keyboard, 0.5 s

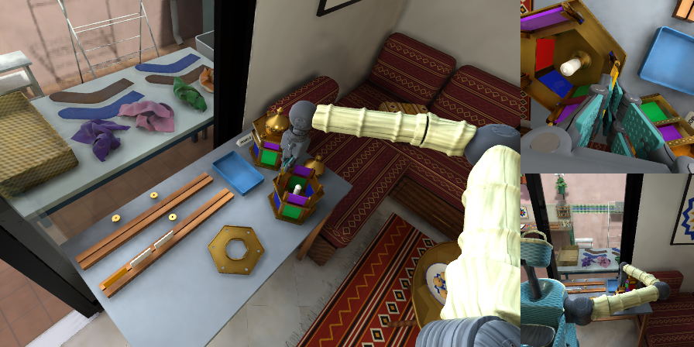R 204 763 676, 1 100 0, -73 0 69, 2. Base. Camera 948, 10 77 63, 99 -13 0

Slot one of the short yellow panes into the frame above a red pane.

> f26 x2
